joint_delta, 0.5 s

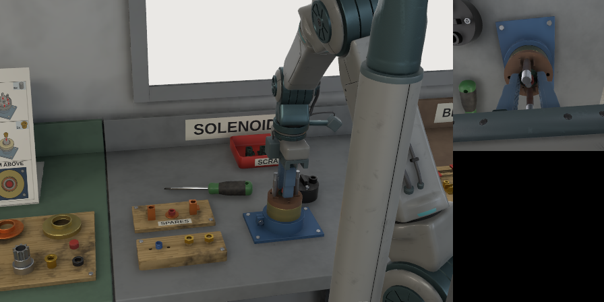R joints -42 23 -31 114 16 47 83, 487 122 97, 0 0 -100, -99 -14 0, 24. Torso joints 496. Base. Camera -546 326 730, 88 -7 -47, -6 -100 3

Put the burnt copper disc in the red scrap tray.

R500500500500500500500476 B500500500
